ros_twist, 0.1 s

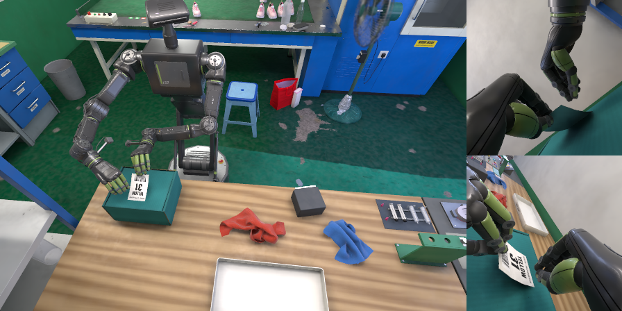R 679 -100 198, 21 35 -91, 47 79 41, 0, tips 15 42 123, 21 51 126, 4 50 125, -13 51 122, -28 53 109. L 606 -64 197, 86 20 -47, -49 5 -87, 0, tips 14 -40 124, 19 -50 125, 4 -50 125, -12 -46 121, -28 -48 109. Base. Camera 1172 391 1045, -63 -5 -77, -7 100 0

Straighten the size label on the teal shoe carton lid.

right_twist: {linear: {x: -0.005, y: 0.088, z: -0.061}, angular: {x: -0.01, y: 0.01, z: 0.02}}
right_gripper: {position: 0.000}
right_thumb: {thumb_x: 0.000, thumb_y: 0.000, thumb_z: 0.000}
right_index: {index_x: 0.000, index_y: 0.000, index_z: 0.000}
right_middle: {middle_x: 0.000, middle_y: 0.000, middle_z: 0.000}
right_ring: {ring_x: 0.000, ring_y: 0.000, ring_z: 0.000}
right_little: {little_x: 0.000, little_y: 0.000, little_z: 0.000}
left_twist: {linear: {x: -0.020, y: 0.000, z: -0.043}, angular: {x: 0.00, y: 0.00, z: 0.00}}
left_gripper: {position: 0.000}
left_thumb: {thumb_x: 0.000, thumb_y: 0.000, thumb_z: 0.000}
left_index: {index_x: 0.000, index_y: 0.000, index_z: 0.000}
left_middle: {middle_x: 0.000, middle_y: 0.000, middle_z: 0.000}
left_ring: {ring_x: 0.000, ring_y: 0.000, ring_z: 0.000}
left_little: {little_x: 0.000, little_y: 0.000, little_z: 0.000}
cmd_vel: {linear: {x: 0.000, y: 0.000}, angular: {z: 0.00}}
